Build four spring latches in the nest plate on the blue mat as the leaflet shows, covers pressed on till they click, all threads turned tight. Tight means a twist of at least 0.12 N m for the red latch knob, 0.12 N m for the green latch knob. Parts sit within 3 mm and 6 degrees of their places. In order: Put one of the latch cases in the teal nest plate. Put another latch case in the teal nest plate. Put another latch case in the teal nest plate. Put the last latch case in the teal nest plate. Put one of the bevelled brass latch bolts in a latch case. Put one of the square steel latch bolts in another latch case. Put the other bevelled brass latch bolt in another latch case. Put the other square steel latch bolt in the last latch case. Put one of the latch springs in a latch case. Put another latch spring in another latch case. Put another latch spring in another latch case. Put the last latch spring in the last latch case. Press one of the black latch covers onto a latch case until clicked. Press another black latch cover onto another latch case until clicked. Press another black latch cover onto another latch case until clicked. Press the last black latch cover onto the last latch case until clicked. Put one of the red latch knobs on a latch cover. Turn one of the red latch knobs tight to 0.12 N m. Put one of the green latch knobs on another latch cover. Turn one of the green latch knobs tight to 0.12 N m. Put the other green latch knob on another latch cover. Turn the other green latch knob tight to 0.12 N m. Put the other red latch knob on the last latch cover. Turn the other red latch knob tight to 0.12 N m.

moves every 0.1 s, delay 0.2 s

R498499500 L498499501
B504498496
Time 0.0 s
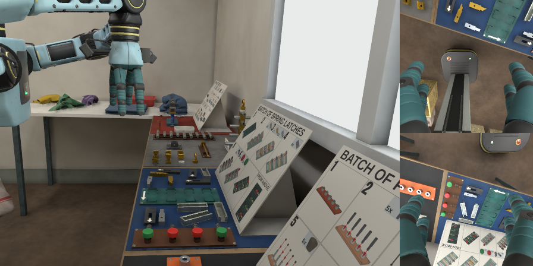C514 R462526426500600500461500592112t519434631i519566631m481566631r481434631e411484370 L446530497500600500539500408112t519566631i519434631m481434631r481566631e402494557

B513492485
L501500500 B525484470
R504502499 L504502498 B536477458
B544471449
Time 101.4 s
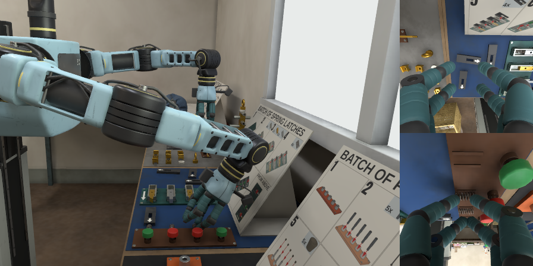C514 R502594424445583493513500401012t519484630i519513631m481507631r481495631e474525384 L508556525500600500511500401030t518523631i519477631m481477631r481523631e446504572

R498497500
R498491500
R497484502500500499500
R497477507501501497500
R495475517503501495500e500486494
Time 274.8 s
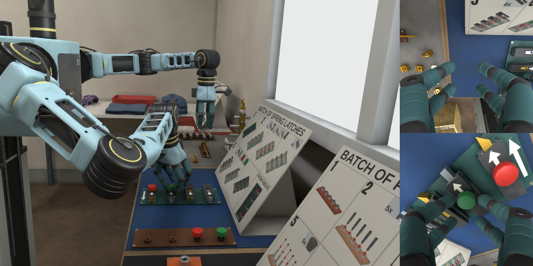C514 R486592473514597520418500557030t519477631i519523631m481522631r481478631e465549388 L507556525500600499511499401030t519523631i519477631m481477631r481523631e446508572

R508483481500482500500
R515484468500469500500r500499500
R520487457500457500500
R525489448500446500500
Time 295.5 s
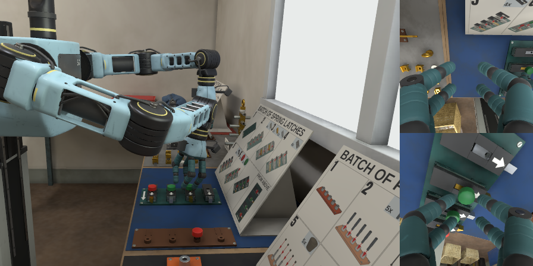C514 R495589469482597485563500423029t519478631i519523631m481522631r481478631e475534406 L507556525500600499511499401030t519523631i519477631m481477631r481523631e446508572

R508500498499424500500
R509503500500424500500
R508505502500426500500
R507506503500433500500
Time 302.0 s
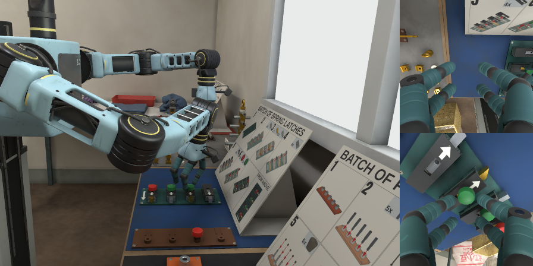C514 R494589474479597511452499412028t518478631i519522632m481522631r481478631e472539399 L507556525500600499511499401030t519523631i519477631m481477631r481523631e446508572

R501499490500424501500
R504499491500424501500
R506498492500424500500
R507499493500424500500
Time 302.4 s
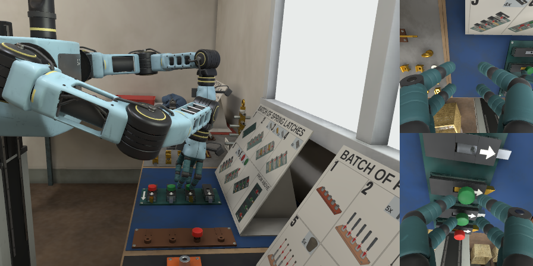C514 R494589471477597494525500403028t518478631i519522632m481522631r481478631e475535405 L507556525500600499511499401030t519523631i519477631m481477631r481523631e446508572

R507499495500424500500
R508500497499424500500
R509501499499424500500
R508504501499424500500
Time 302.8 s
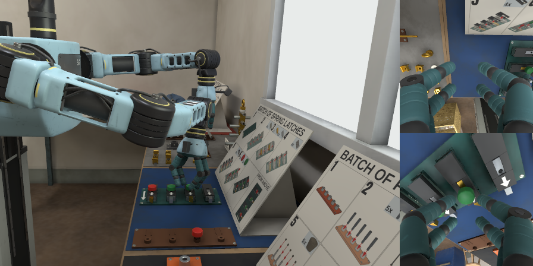C514 R497589468492597478594500466028t518478631i519522632m481522631r481478631e476530407 L507556525500600499511499401030t519523631i519477631m481477631r481523631e446508572

R507505502500428500500
R506506503500437500500
R503504502500453500500e500499490
R502502501500472500500e500500494
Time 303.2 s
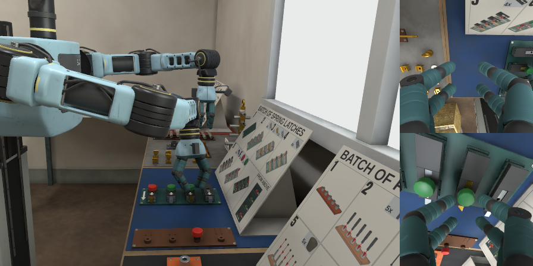C514 R500590468512597479588500548028t518478631i519522632m481522631r481478631e477526405 L507556525500600499511499401030t519523631i519477631m481477631r481523631e446508572

hold
hold
R499500500
hold
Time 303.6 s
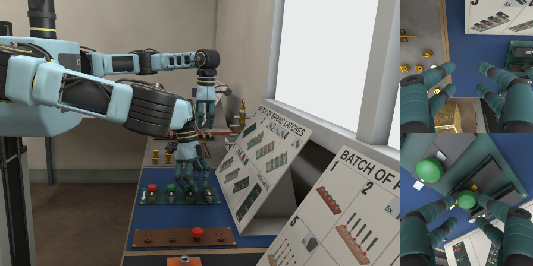C514 R501592469520597485561500579028t518478631i519522632m481522631r481478631e478525403 L507556525500600499511499401030t519523631i519477631m481477631r481523631e446508572

Rt500504501i500494500m500495500r500504501
hold
R499499499500501500500t500505500i500494499m500495500r500504500
Rt500501500i500499500m500495500r500506500
R499499499500504500500t500506497i500490496m500493497r500508497
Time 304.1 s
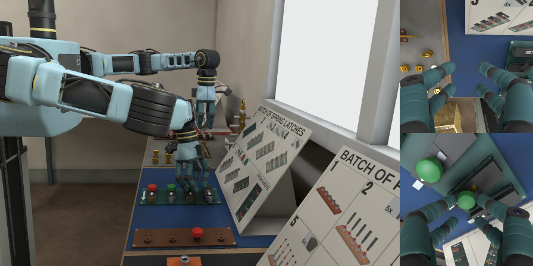C514 R501592469520597486560500580024t518480631i519520632m481520631r481480631e478525403 L507556525500600499511499401030t519523631i519477631m481477631r481523631e446508572

R498499498500515500500t500512496i500482493m500485494r500515494
R497499497500528500500t500516493i500475489m500480490r500520490
R494499496500546500500m500484492r500516492
R492499495500561500500t500516494i500475489
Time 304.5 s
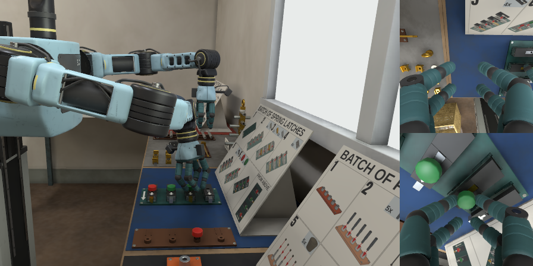C514 R501592469519597484564500576020t518482631i519518631m481511629r481489629e477525403 L507556525500600499511499401030t519523631i519477631m481477631r481523631e446508572

R491500496500570500500
R490500498500574499500m500490495
R489499499500576499500
R489499501500577500500e495517502
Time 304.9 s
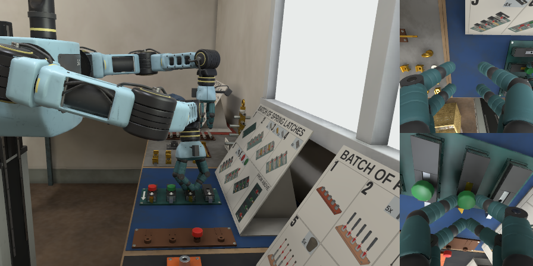C514 R499592468506597477596500526018t518483631i519518631m481505627r481494627e477528407 L507556525500600499511499401030t519523631i519477631m481477631r481523631e446508572

R490499503500577500500e494518498
R492500505500577500500
R493500506500576500500
R495499507500576500500
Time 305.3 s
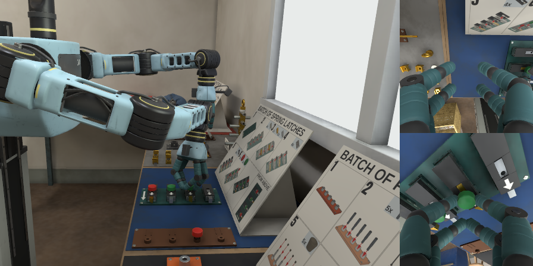C514 R496592468487597480583500444018t518483631i519518631m481505627r481494627e475533408 L507556525500600499511499401030t519523631i519477631m481477631r481523631e446508572

R497499508500577500500
R499499509500577500500
R501500508500577500500
R503500507500577500500
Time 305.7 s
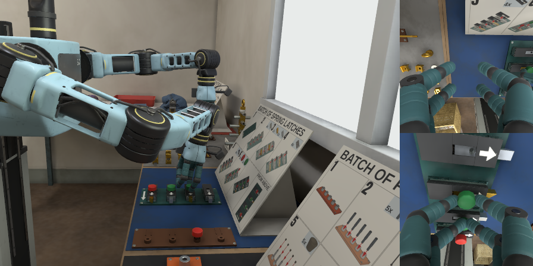C514 R494592471476597497511500401018t518483631i519518631m481505627r481494627e473538403 L507556525500600499511499401030t519523631i519477631m481477631r481523631e446508572

R505500506500577500500e489517482
R507499505501577501500
R508499504501577500500
R508499502501577500500
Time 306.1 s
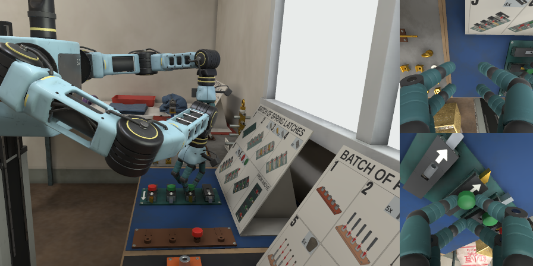C514 R495592475483597516431500427018t518483631i519518631m481505627r481494627e471543397 L507556525500600499511499401030t519523631i519477631m481477631r481523631e446508572

R508499500501577500500
R508499498501577500500
R508499496501576500500
R507499494501575500500e490517512
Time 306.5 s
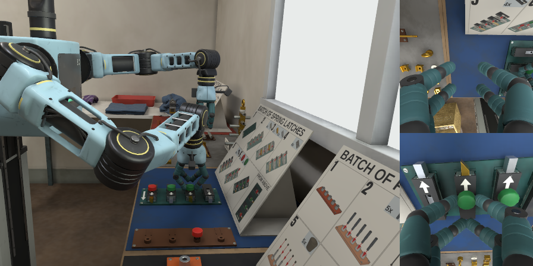C514 R498592476499597523400500495018t518483631i519518631m481505627r481494627e467548393 L507556525500600499511499401030t519523631i519477631m481477631r481523631e446508572

R505499494501567500500
R503500494500555500500
R501499496500536499500
hold
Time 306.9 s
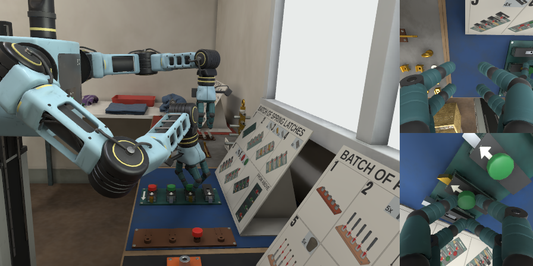C514 R501592474518597515437500578018t518483631i519518631m481505627r481494627e464553395 L507556525500600499511499401030t519523631i519477631m481477631r481523631e446508572

hold
R499499499500502500500
hold
hold
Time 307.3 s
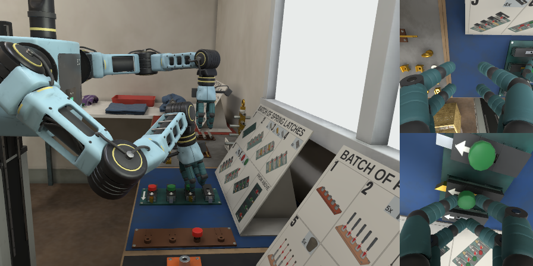C514 R502592473523597509464500593018t518483631i519518631m481505627r481494627e463555398 L507556525500600499511499401030t519523631i519477631m481477631r481523631e446508572

R499499499500498500500t500508498i500487496m500495498r500505498
R499499500500495500500t500501500i500501500m500501500r500501500
R498498501500484500500t500498500i500502500m500502500r500498500
R497496502500470500500t500496500i500504500m500504500r500496500
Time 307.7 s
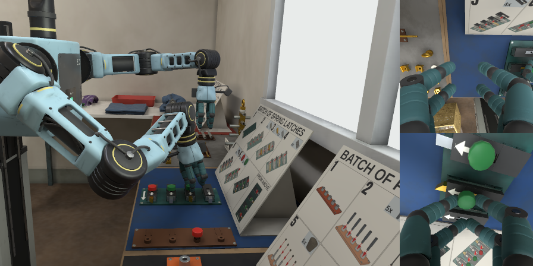C514 R502592473523597509463500593019t518483631i519518631m481506627r481494627e463555398 L507556525500600499511499401030t519523631i519477631m481477631r481523631e446508572

R495494504500453500500t500496500i500503500m500503500r500496500
R494493504500439500500m500503500
R492494504500430500500i500501499m500507501r500494501
R491495503500426500500m500509503r500491503
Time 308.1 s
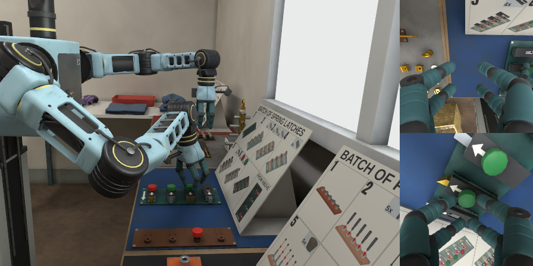C514 R501591475518597516432500574027t518479631i519522632m481509627r481490627e464553396 L507556525500600499511499401030t519523631i519477631m481477631r481523631e446508572

R490497501500424500500m500509503r500491503
R490498500501424501500m500507503r500492503
R490498497501424501500m500505502
R491498496501424500500
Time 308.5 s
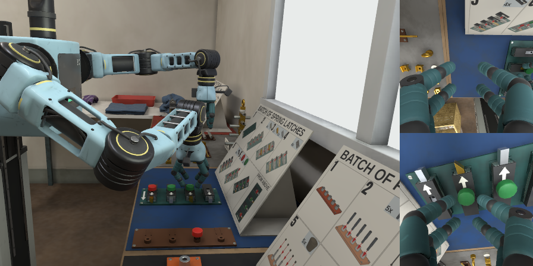C514 R498590476500597523400500500028t518478631i519522631m481518630r481482630e467547393 L507556525500600499511499401030t519523631i519477631m481477631r481523631e446508572

R492498494501424500500r500498500
R493499492500424500500
R494499491500424500500m500501500r500499500
R497499490500424500500e507488522
